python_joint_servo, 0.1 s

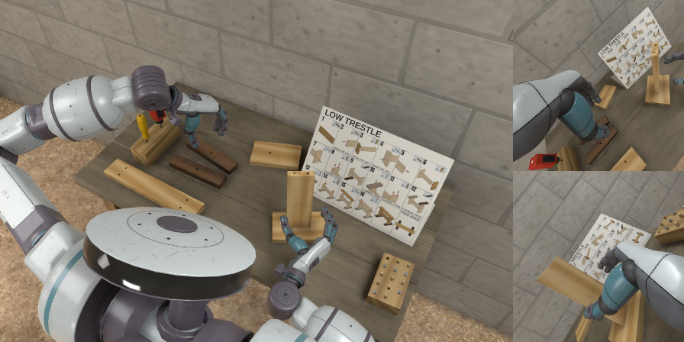R joints 59 42 -75 136 131 79 -10, 586 -11 153, 75 66 0, 66 -75 2, 98, tips 22 -1 153, 30 117 155, 6 117 155. L joints 138 80 -90 129 86 -71 32, 590 307 330, 0 0 -100, -94 34 0, 60, tips 21 -18 153, 30 -98 155, 6 -99 155. Torso joints 409. Base. Camera -73 -300 1222, 53 36 -77, 51 -86 -4
right.servo_j([1.027, 0.734, -1.309, 2.380, 2.282, 1.380, -0.183])
right.gripper.move(0.098)
right.move_thumb(0.022, -0.001, 0.153)
right.move_index(0.030, 0.117, 0.155)
right.move_middle(0.006, 0.117, 0.155)
left.servo_j([2.416, 1.397, -1.568, 2.254, 1.494, -1.231, 0.553])
left.gripper.move(0.060)
left.move_thumb(0.021, -0.018, 0.153)
left.move_index(0.030, -0.098, 0.155)
left.move_middle(0.006, -0.099, 0.155)
torso.move(0.409)
base.move(0.000, 0.000, 0.000)

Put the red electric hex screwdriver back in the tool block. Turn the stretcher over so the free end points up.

right.servo_j([1.033, 0.712, -1.301, 2.366, 2.297, 1.384, -0.188])
right.move_thumb(0.022, -0.002, 0.153)
left.servo_j([2.416, 1.397, -1.568, 2.254, 1.494, -1.231, 0.554])
left.move_thumb(0.022, -0.018, 0.153)
